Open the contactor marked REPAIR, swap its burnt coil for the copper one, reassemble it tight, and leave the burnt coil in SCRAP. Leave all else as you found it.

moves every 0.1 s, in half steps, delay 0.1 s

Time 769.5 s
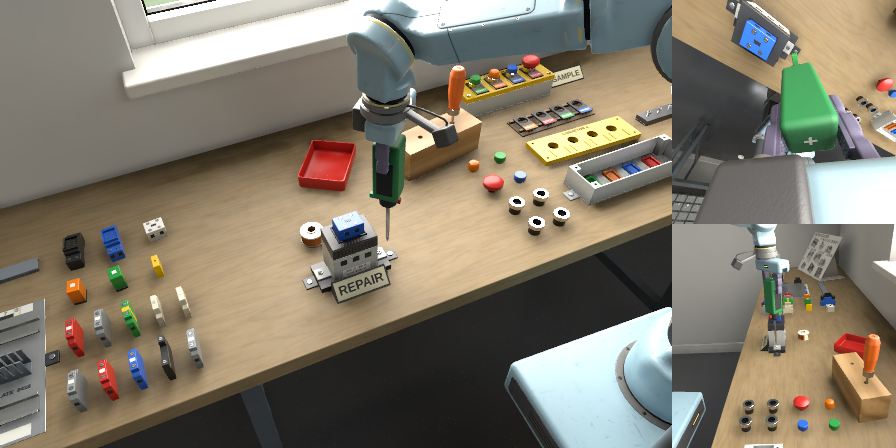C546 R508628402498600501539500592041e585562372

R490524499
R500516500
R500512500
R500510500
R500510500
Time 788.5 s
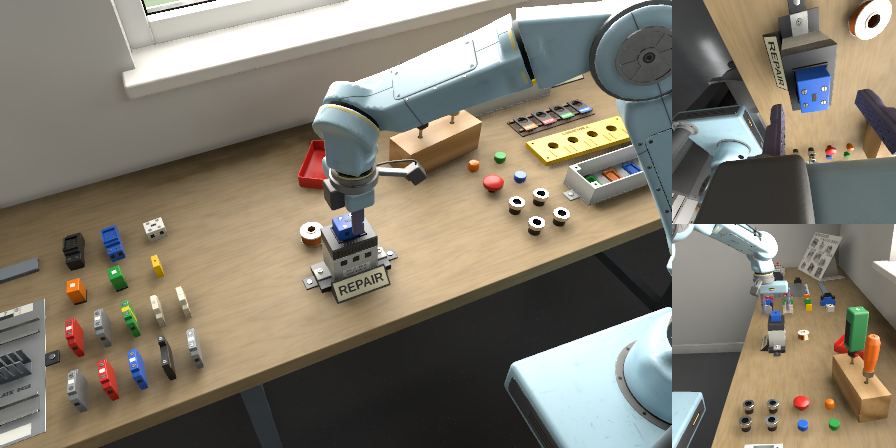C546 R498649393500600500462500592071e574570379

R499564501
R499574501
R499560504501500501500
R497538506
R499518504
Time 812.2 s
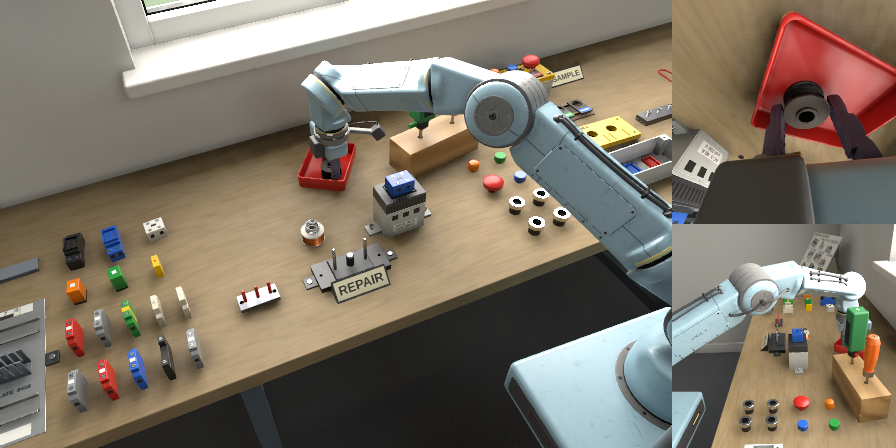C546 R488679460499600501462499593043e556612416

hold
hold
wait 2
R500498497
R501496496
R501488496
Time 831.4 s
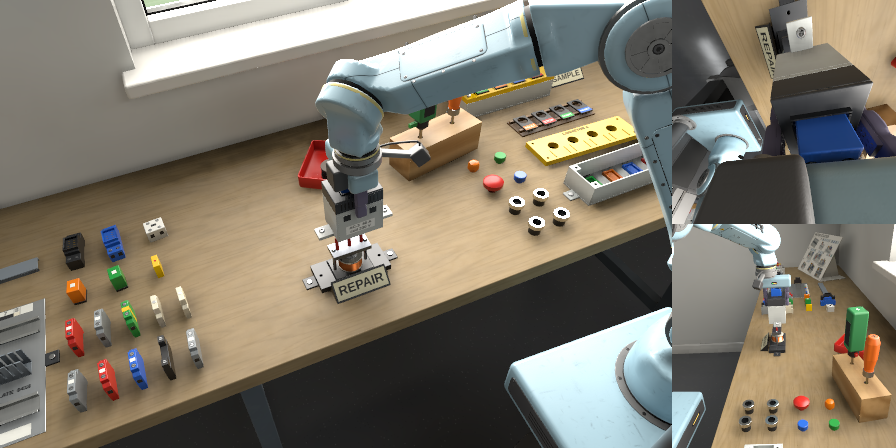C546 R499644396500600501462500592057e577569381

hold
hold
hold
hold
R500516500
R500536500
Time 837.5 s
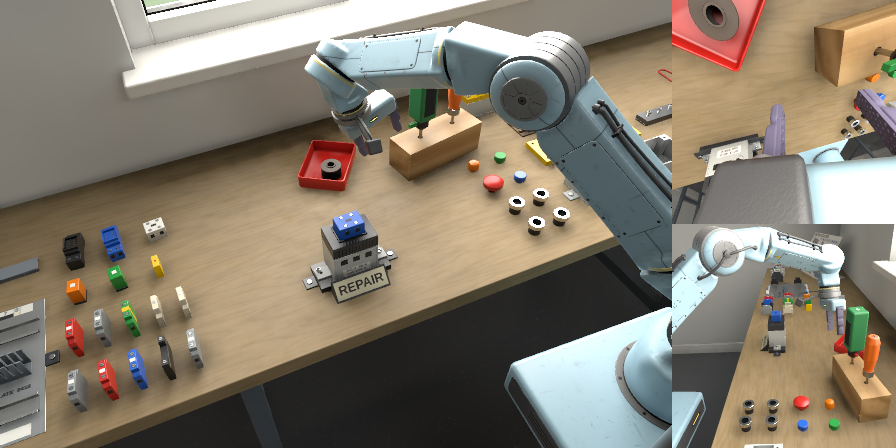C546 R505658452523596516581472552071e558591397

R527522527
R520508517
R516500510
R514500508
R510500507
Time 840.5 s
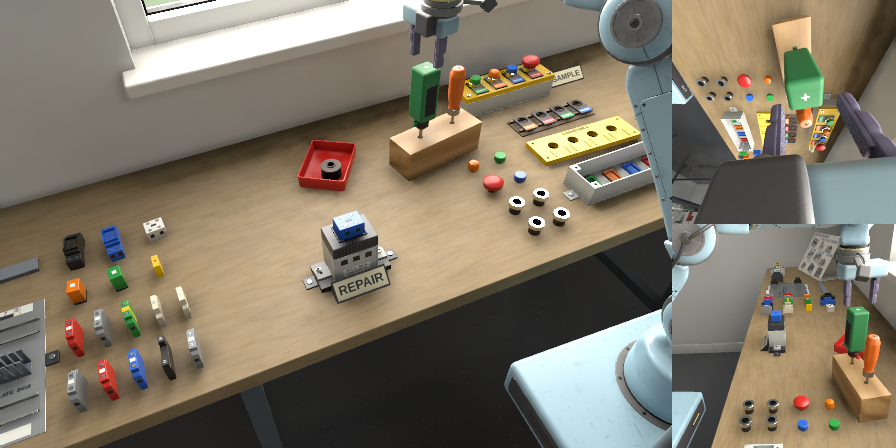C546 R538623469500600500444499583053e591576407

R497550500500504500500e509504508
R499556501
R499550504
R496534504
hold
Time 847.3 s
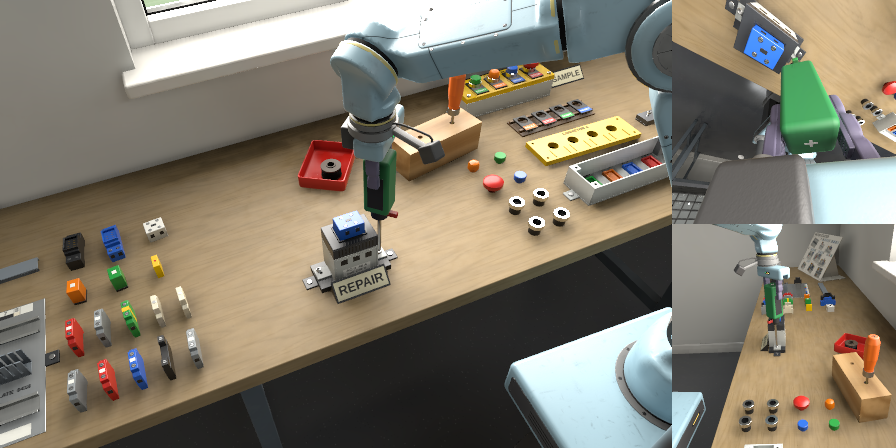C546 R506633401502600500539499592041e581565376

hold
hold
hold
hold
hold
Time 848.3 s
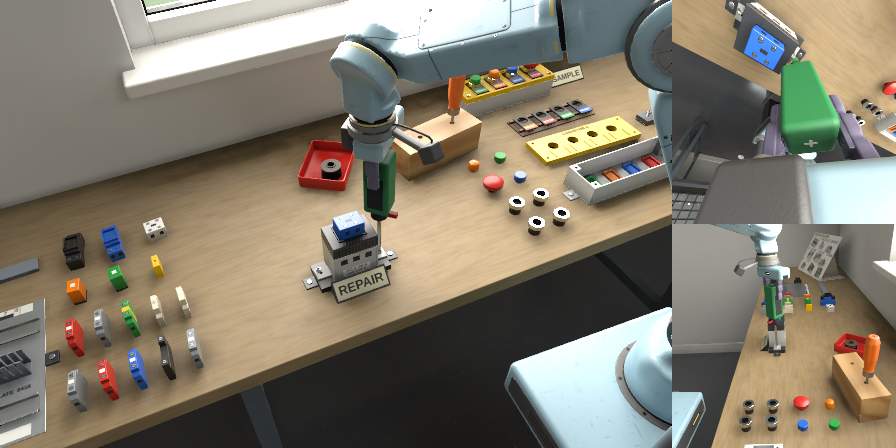C546 R506633401502600500539499592041e581565376

hold
hold
R500508500
hold
hold
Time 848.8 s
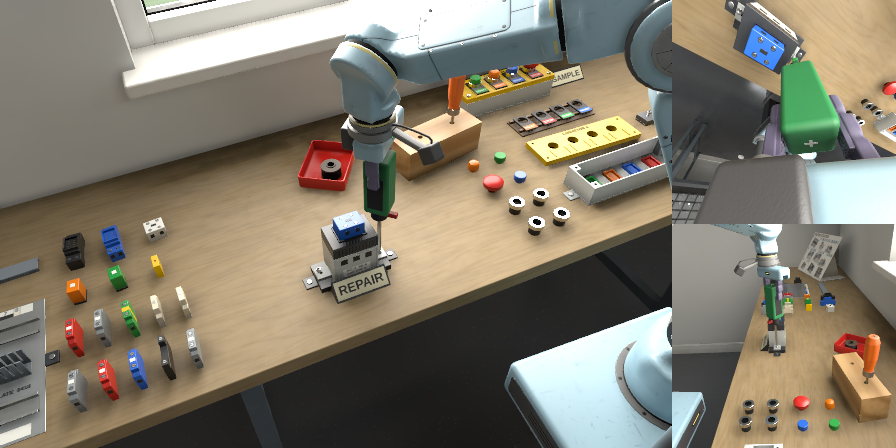C546 R506634401502600500539499592041e581565376

R501508501
hold
R500510500
hold
hold
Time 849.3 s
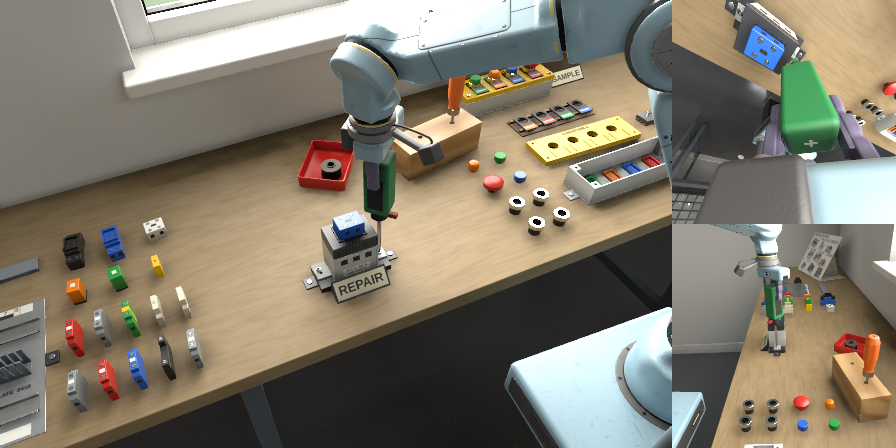C546 R506634401502600500539499592041e581565376

R501508501
hold
hold
hold
hold
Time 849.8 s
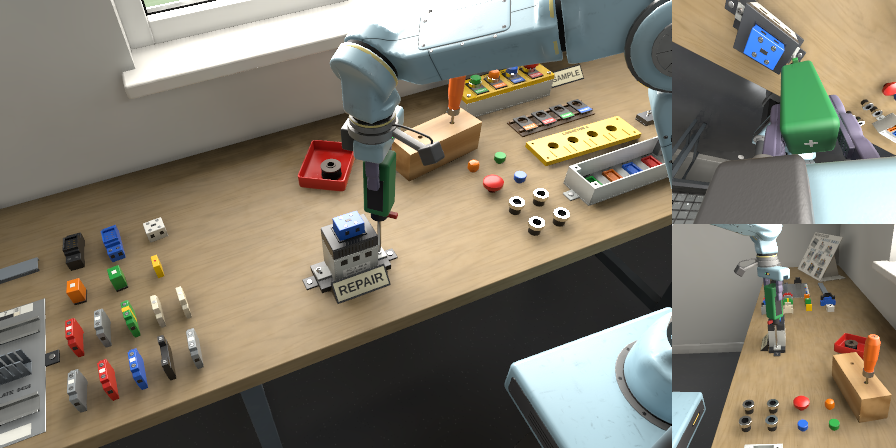C546 R506634401502600500539499592041e581565376

hold
R500510500
hold
hold
hold
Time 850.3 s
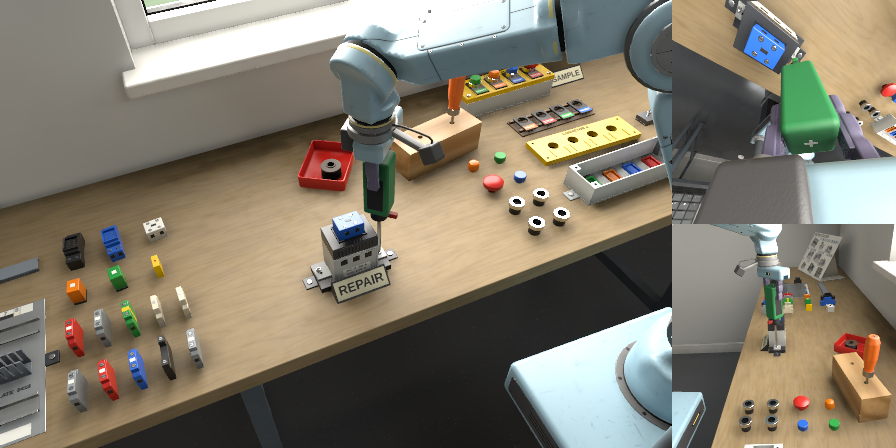C546 R506634401502600500537499593041e581565376

hold
hold
R501508501
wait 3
R501504501499500499500
R501496501499498499500
R503482497
R508466489
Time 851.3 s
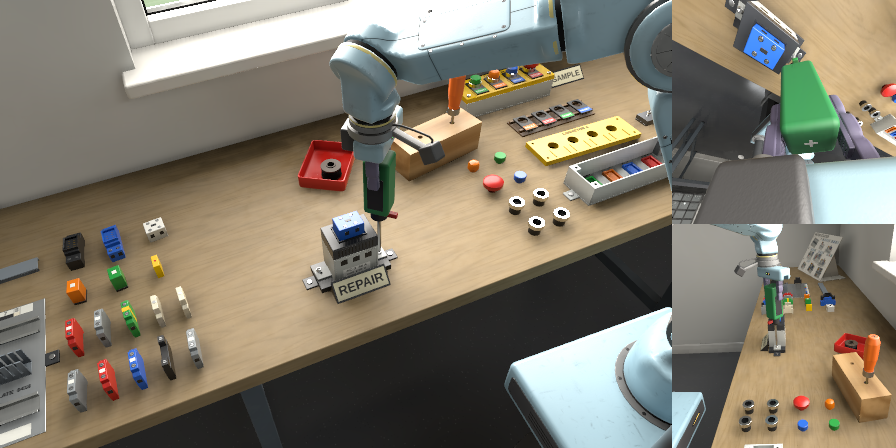C546 R506634401502600500537499593041e581565376

R525460460
R531474435
R505484421
R467492425500502500500
R432500441
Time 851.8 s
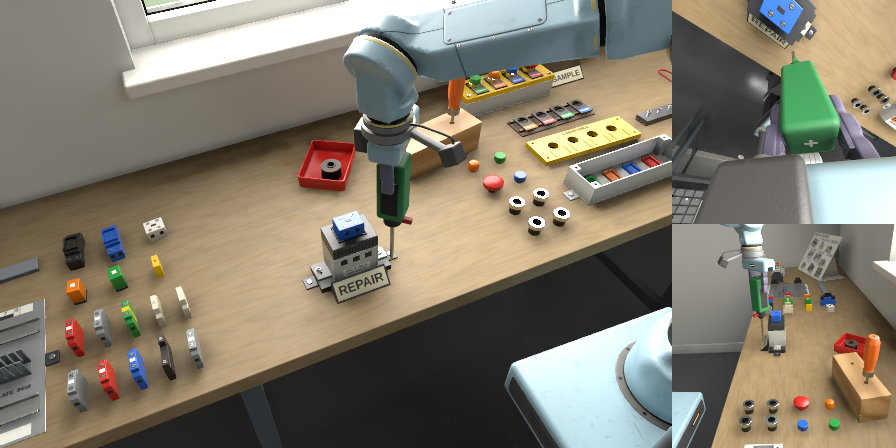C546 R510627389502600500537499593041e587561369

R415502458
R405506471
R408508485
R425508524500502500500
R451508561
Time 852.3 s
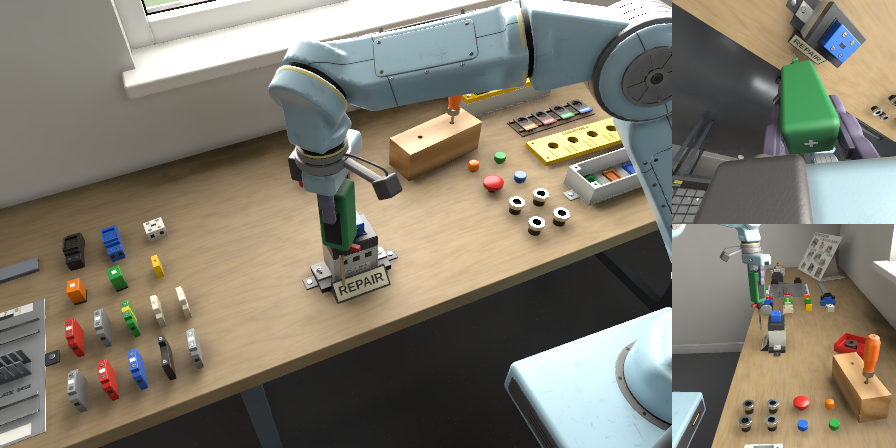C546 R488628378502600499538500593041e568571370

R473506567
R486504545
R496500524
hold
hold
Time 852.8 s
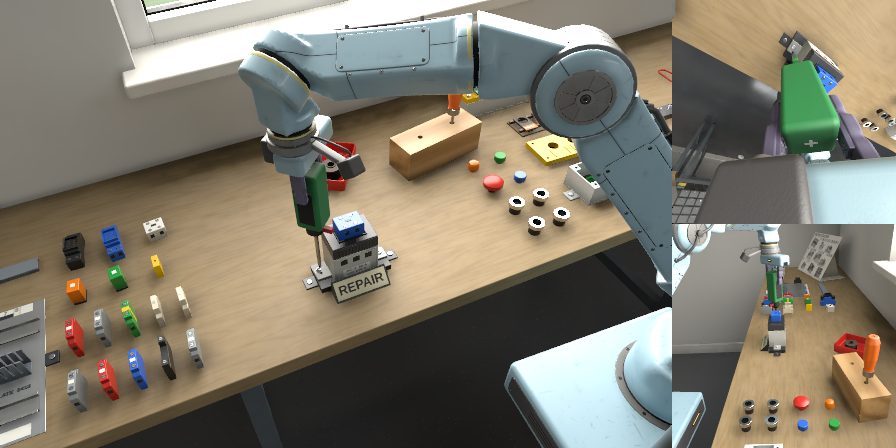C546 R480630390502600499539500592041e559578376

hold
hold
R500506500501502501500
R501516501
R503520500
R501520499
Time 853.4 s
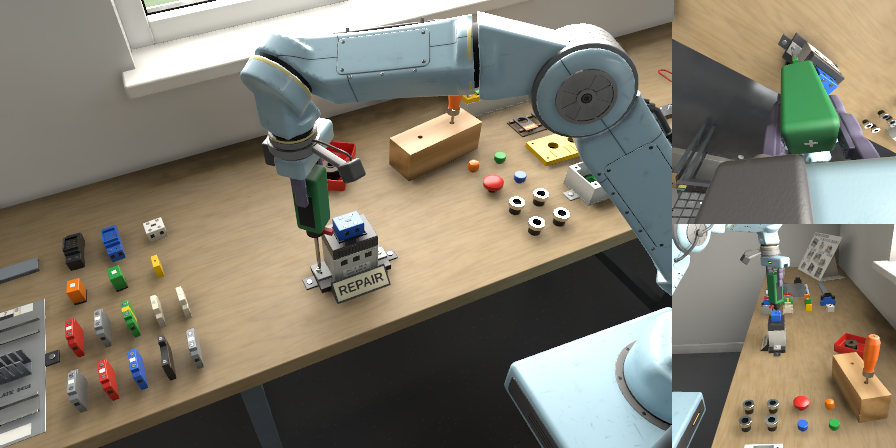C546 R480632390502600500539500592041e560578376

R500520500501500499500
R499518501
R497514503
R497512503
R499510501
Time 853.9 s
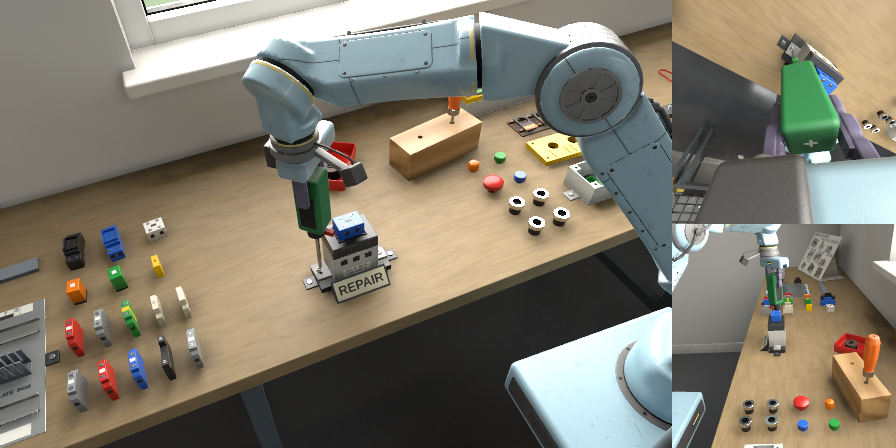C546 R480632390501600501539498592041e560578376

hold
hold
hold
hold
hold
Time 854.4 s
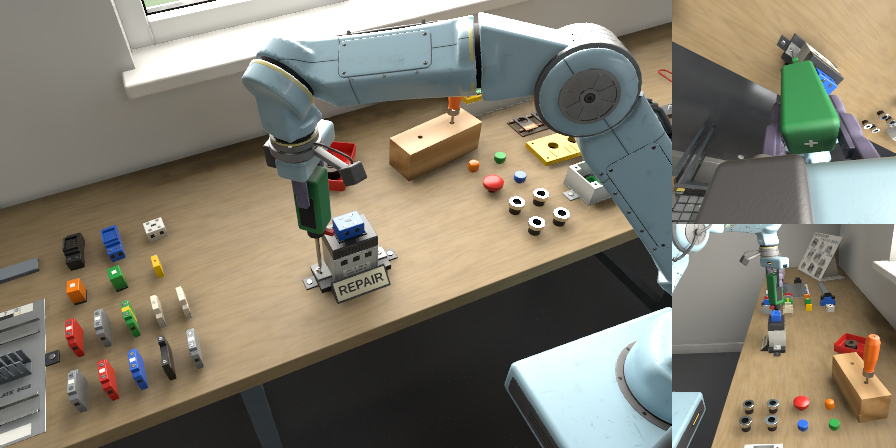C546 R480632390502600501539498592041e560578376

R499508501
hold
hold
R500510500
hold
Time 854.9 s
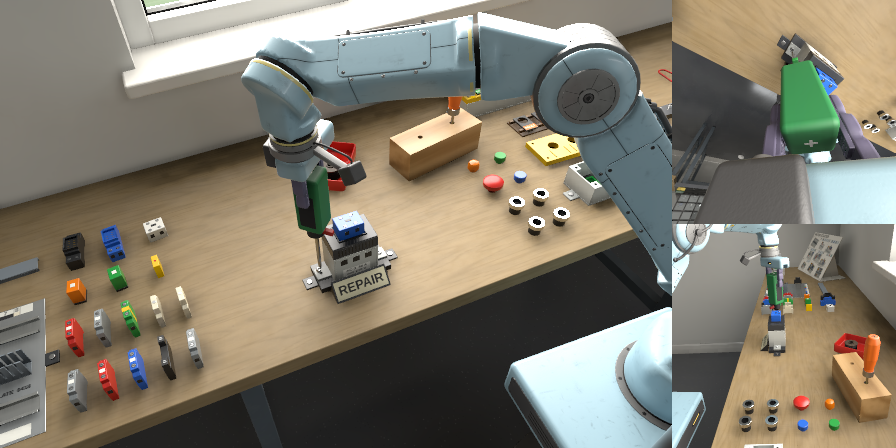C546 R480632390502600501539499592041e560578376

hold
hold
hold
hold
R499508501
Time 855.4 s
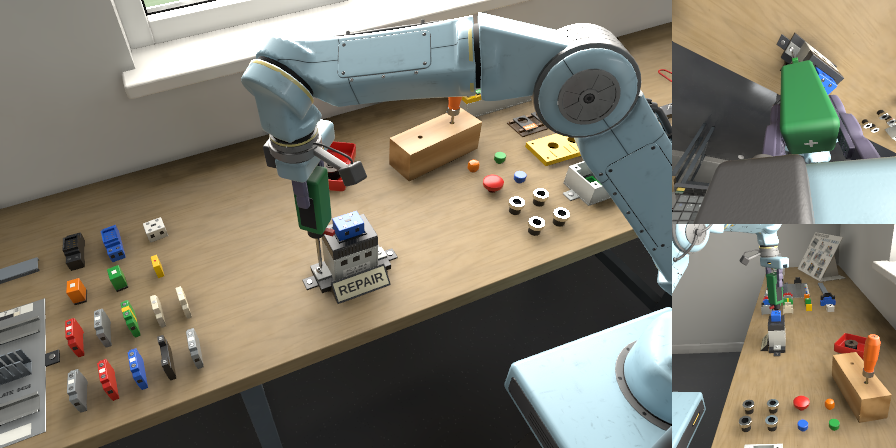C546 R481632390502600501539498592041e560578376

hold
hold
hold
hold
R500510500
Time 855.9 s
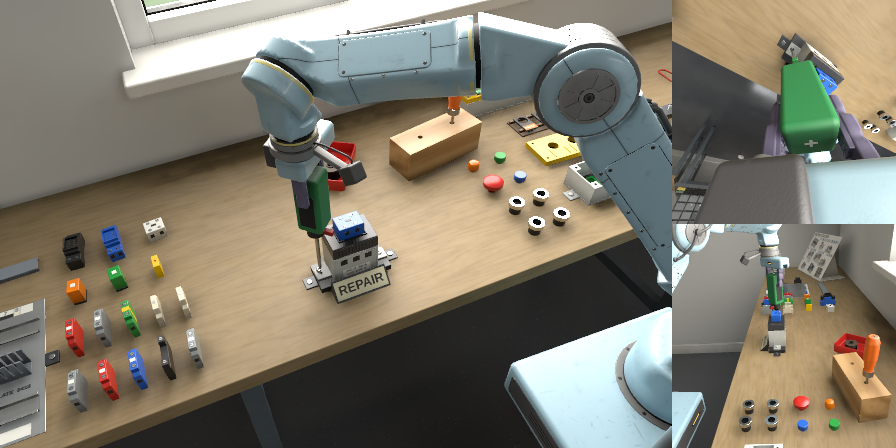C546 R480632390502600501539499592041e560578376

hold
hold
hold
R499508501
hold
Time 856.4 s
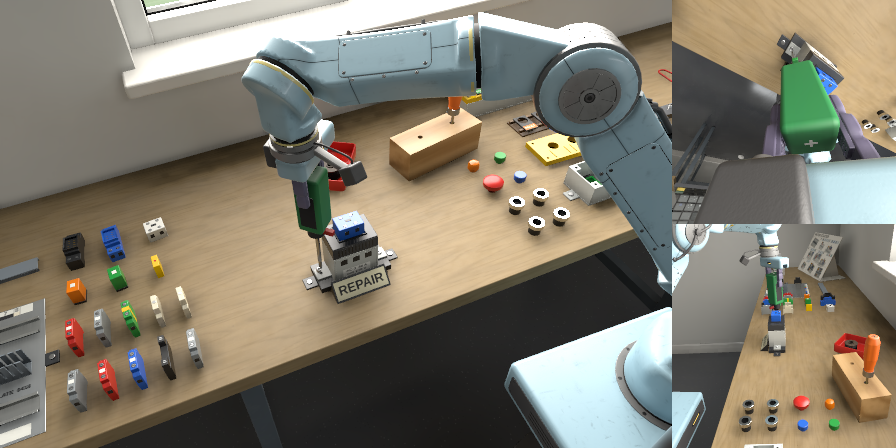C546 R481632390502600501539498592041e560578376

hold
hold
hold
hold
R500494497
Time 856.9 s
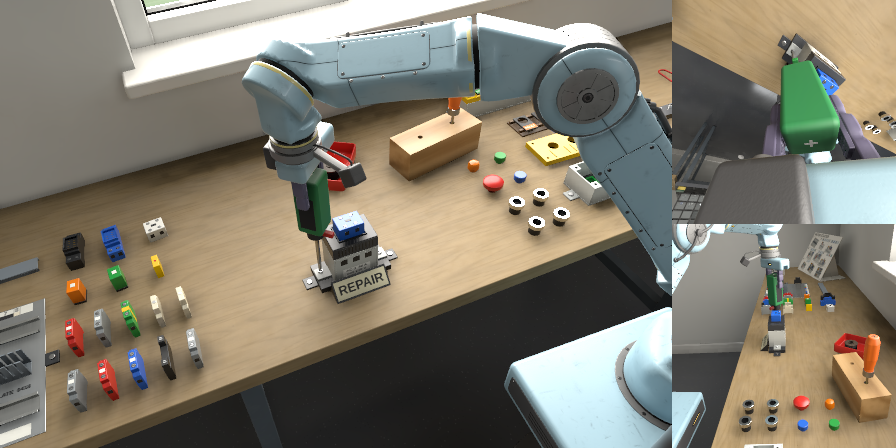C546 R480633390501600500539499592041e560578376

R499486496
hold
R501494499
hold
hold
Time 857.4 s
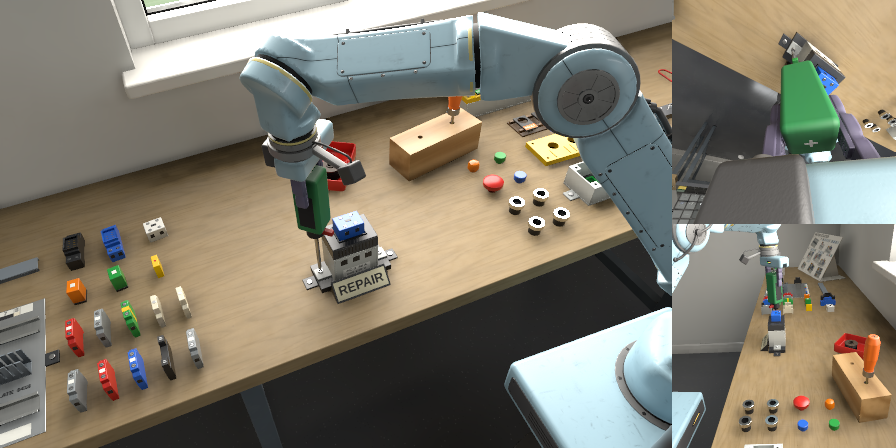C546 R480631390502600500540499592041e560578376

R500500500
R500506500
R500514500
R500516500
R501514499
hold
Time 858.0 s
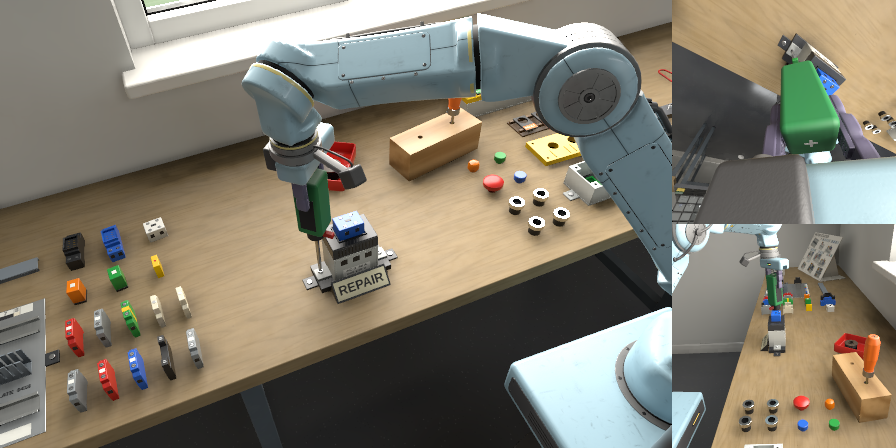C546 R480633390501600501539498592041e560578376

hold
R500512500
R500510500
hold
hold
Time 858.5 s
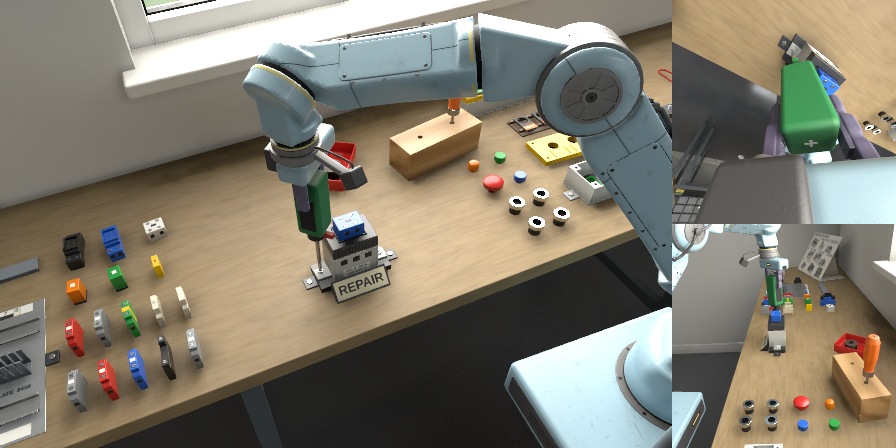C546 R480633390501600502539498592041e560577376

hold
hold
hold
hold
R500508500
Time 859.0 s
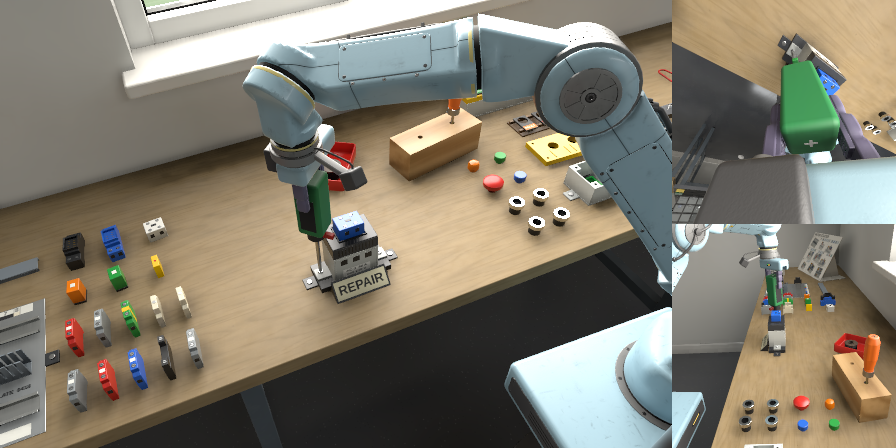C546 R480633390501600501539498592041e560577376

hold
R500510500
hold
hold
hold
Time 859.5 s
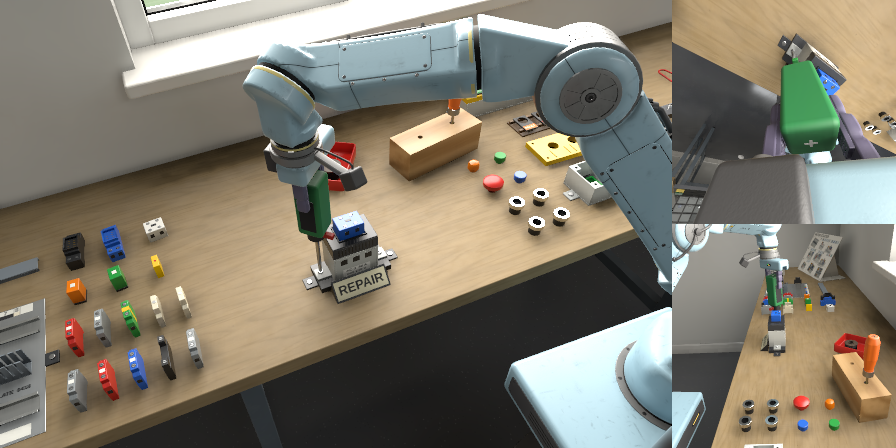C546 R480633390501600501539498592041e560577376

hold
hold
R500510500
hold
hold
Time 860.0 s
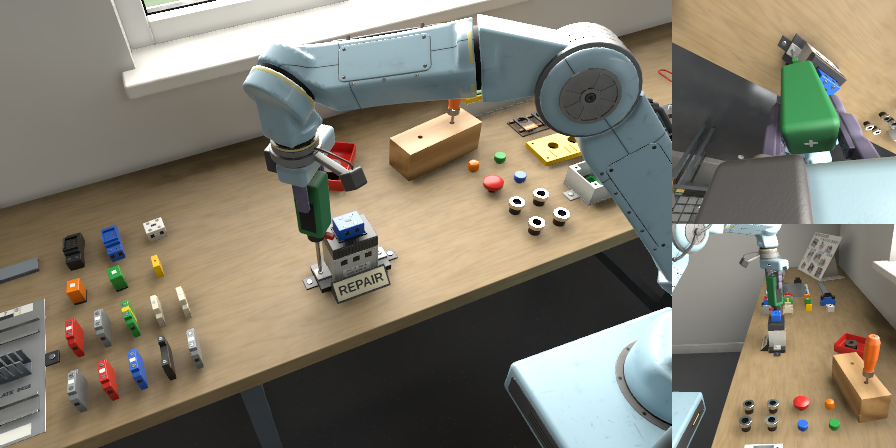C546 R480633390501600501539498592041e560578376

hold
R500510500
hold
hold
hold
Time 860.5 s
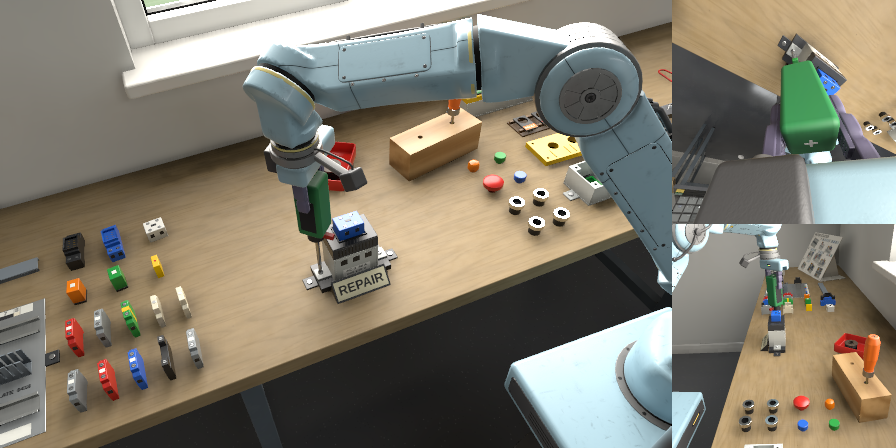C546 R480633390501600501539498592041e560578376

R500510500
hold
hold
hold
hold
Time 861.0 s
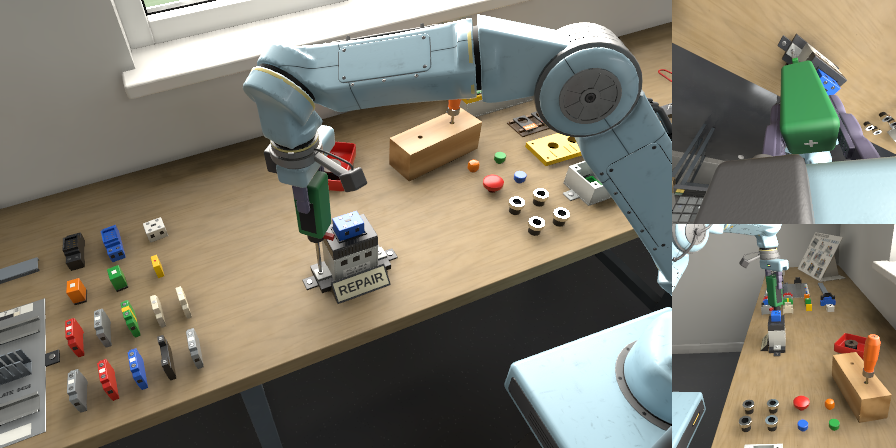C546 R480634390501600501539498592041e560578376

R500510500
hold
hold
hold
hold
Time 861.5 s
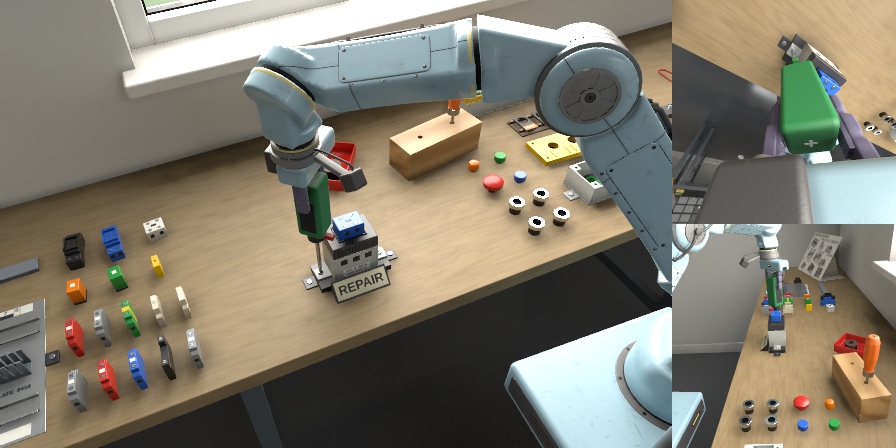C546 R480634390501600501539498592041e560578376

hold
R500510500
hold
hold
hold
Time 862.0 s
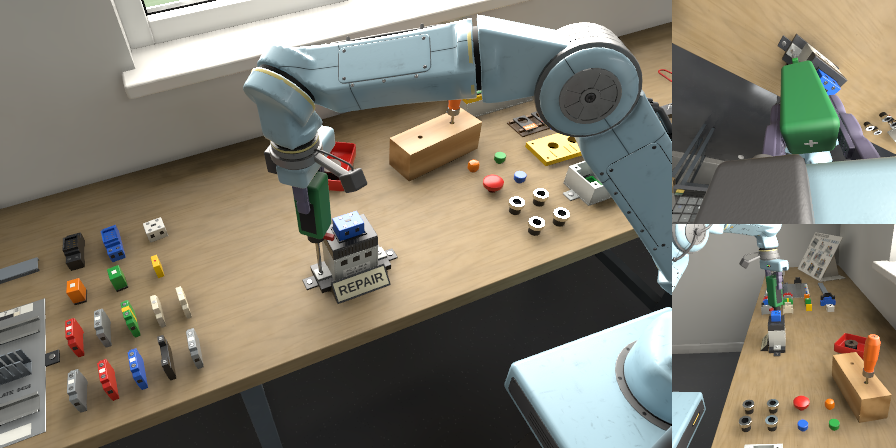C546 R480634390501600501539498592041e560578376

hold
hold
R500510500
hold
hold
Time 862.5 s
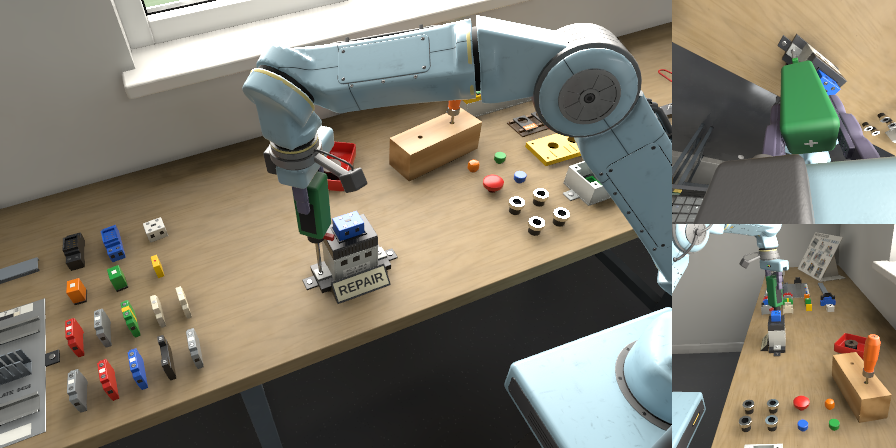C546 R480634390502600502538498592041e560578376

hold
hold
hold
hold
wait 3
R500502500497500500500
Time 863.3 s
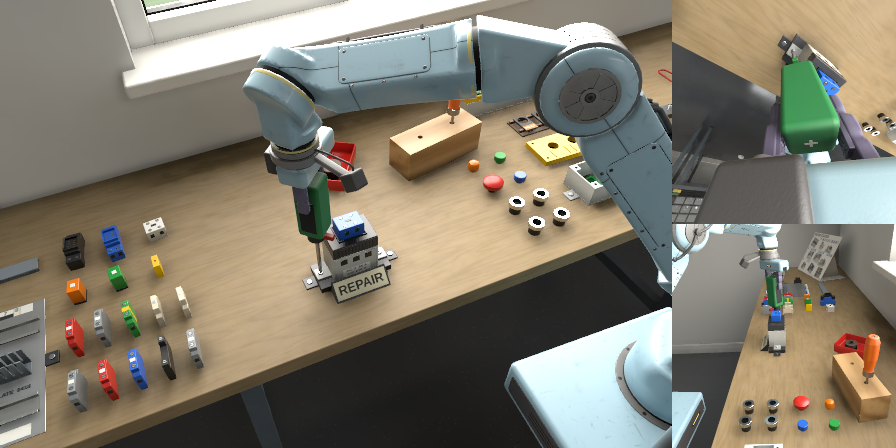C546 R480634390501600502538498592041e560578376

R500494500497498500500
R500478503
R496458510
R485454535500508500500
R471464564501514499500
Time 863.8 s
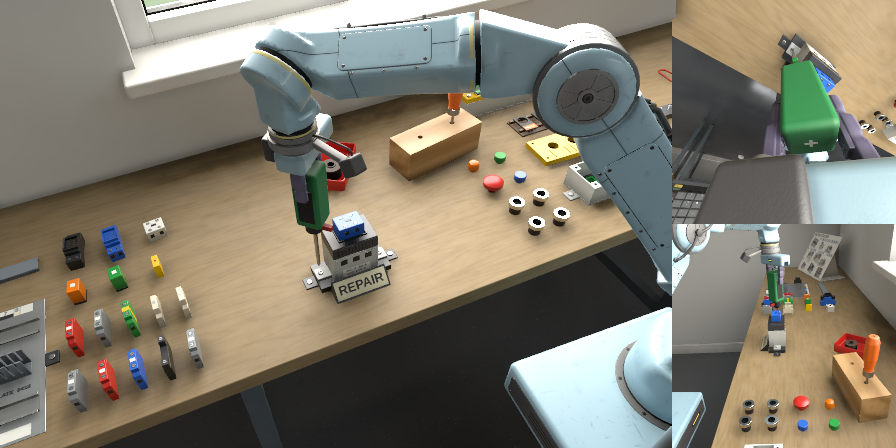C546 R480629391501600500537499593041e560578376

R483470582500518500500
R510472589500520500500
R540478593501522501500
R560486587501520501500
R577486579500520500500
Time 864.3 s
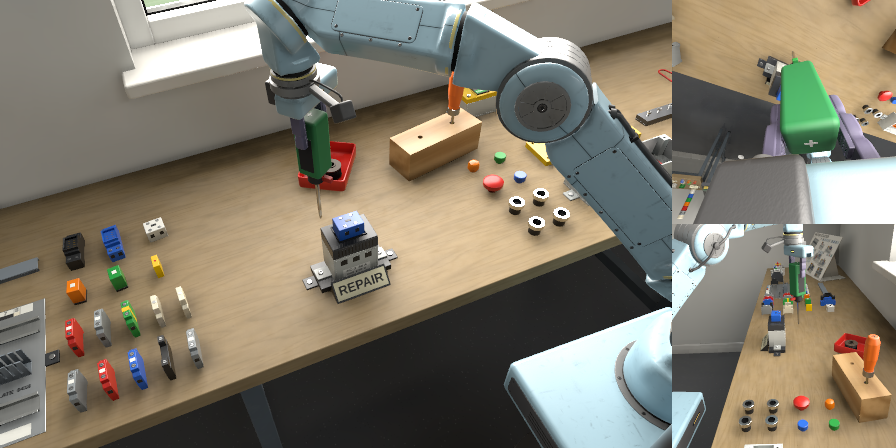C546 R480622412502600500553499585041e555585384

R577488576501520499500
R577492576501518499500
R575490575500518500500
R578488577500518500500
R574490576500518500500
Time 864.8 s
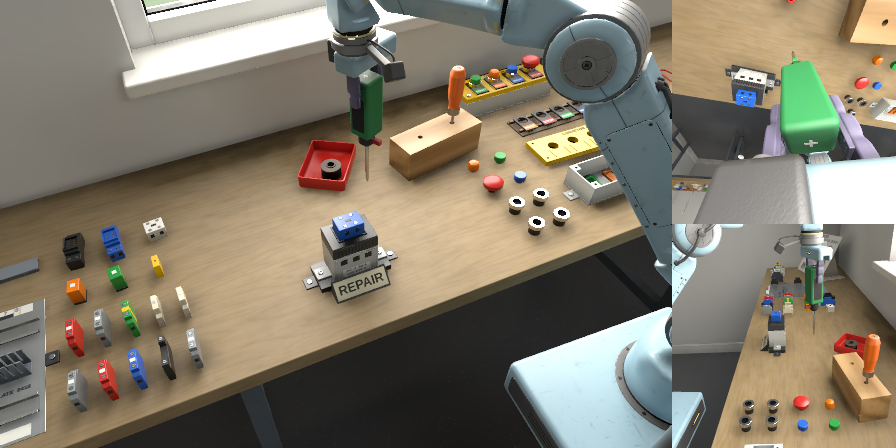C546 R503619436501600500569500573041e570578391

R573492580501520499500
R571492584501520499500
R566496587500518500500
R561496589500518500500
R551498576501516499500
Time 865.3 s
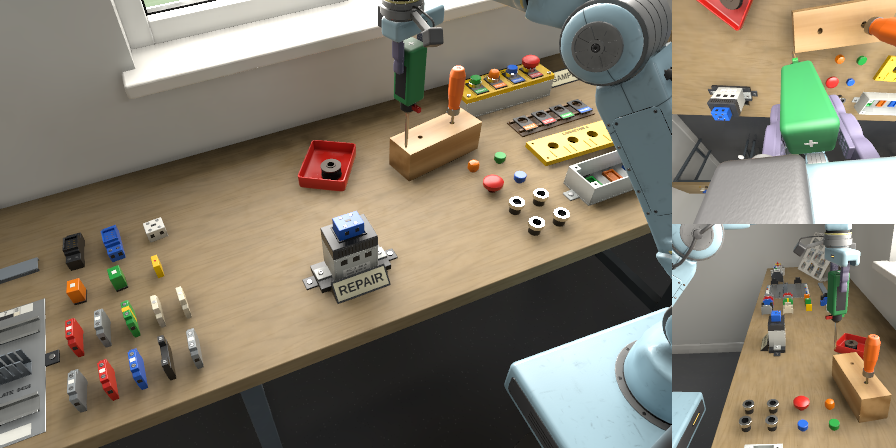C546 R522617459501600499580500560041e578578400

R536498555501512499500
R520498531500508500500
hold
hold
R499498499
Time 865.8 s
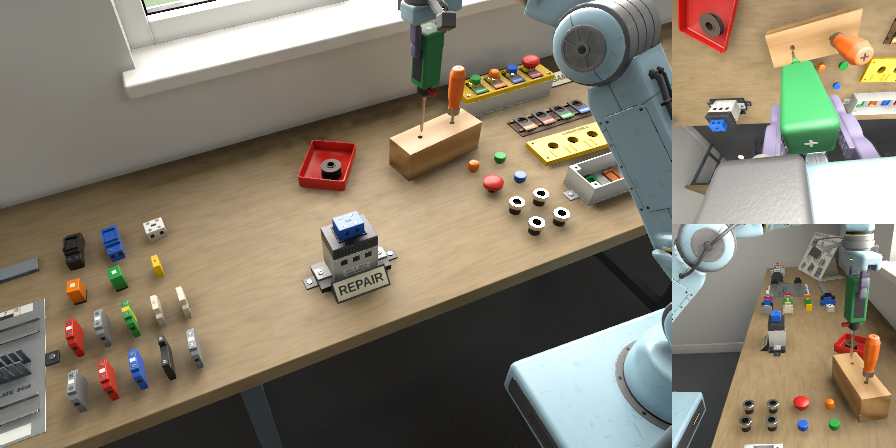C546 R529617469501600499585499553041e579582407

hold
R500502500
R497510503500498500500
R497518506
R499528504499498499500
R501536501
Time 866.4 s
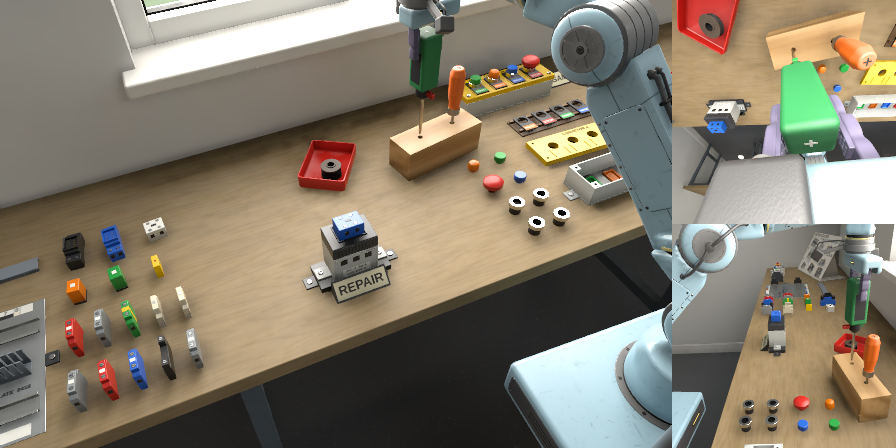C546 R529620470501600499584500554041e579583408

R500556500
R499568499
R501558499
R501538499
R500516500
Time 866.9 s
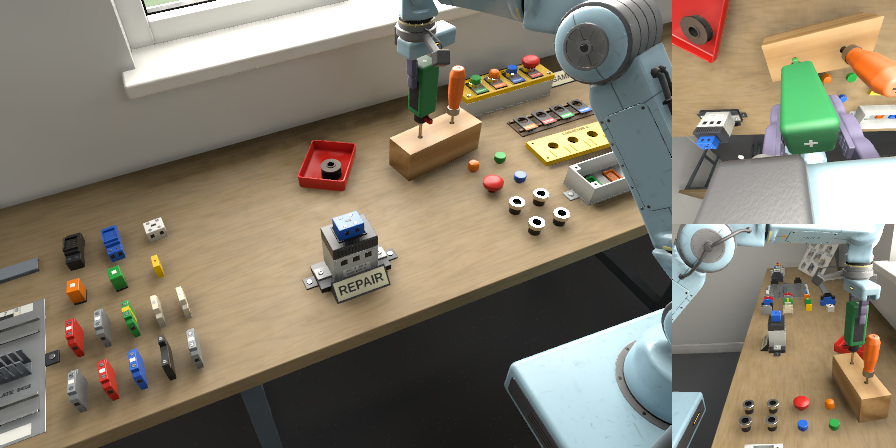C546 R529635470502600499584499554041e580582408

R500504500
hold
hold
R500500500500500500511
hold
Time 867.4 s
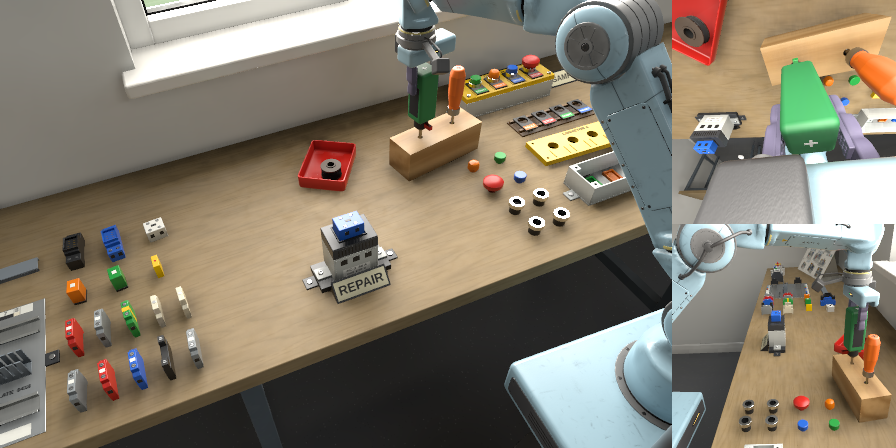C546 R529637470502600499584499554041e580582408

hold
hold
R499500499
R497498497
R497492497
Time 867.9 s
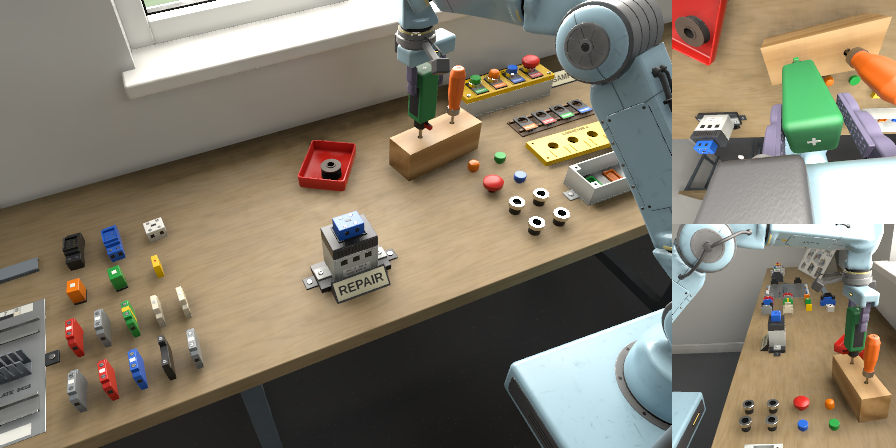C546 R528637470502600499584499554053e580582408

R499474499
R499452499
R499432499
R503422497
R513434487
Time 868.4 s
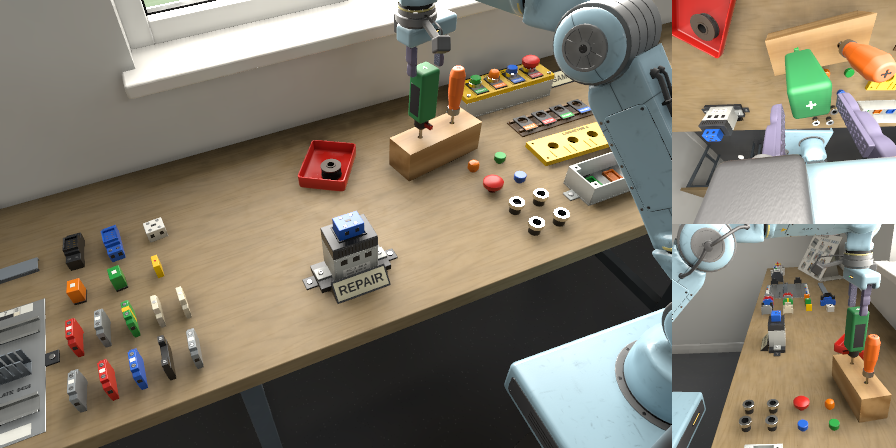C546 R528625469502600499584499554053e579582407

R524454473500500500519
R538480453
R549500439
R551506440
R542506449
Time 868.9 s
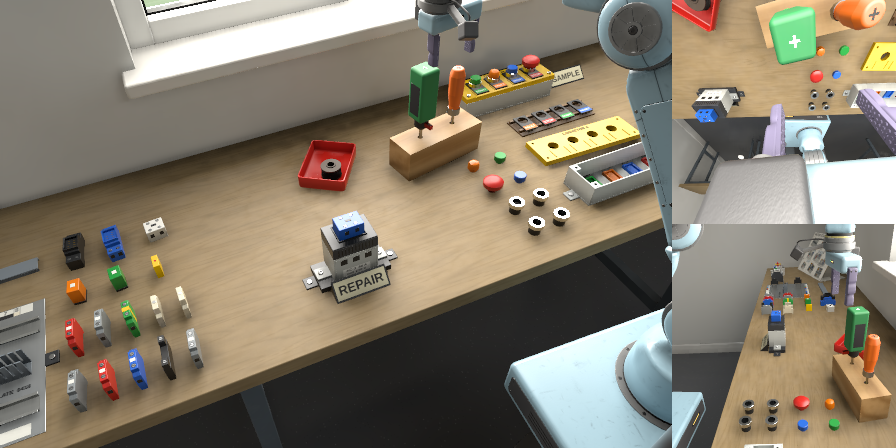C546 R537618458501600499584499554072e587572398

R528504466
R514502483
hold
hold
hold
